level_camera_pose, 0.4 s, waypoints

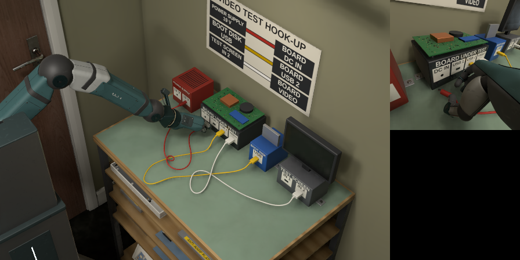R 3 1363 1420, 15 82 55, 96 0 -27, 10, tips 17 29 107, 18 65 108, 6 43 75. Base. Camera 1382, 0 70 72, 100 0 0
R501841605515582555596500473010t500500500i500500500m500500500 B500500500

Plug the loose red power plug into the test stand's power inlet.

R501846608515582555597500474010
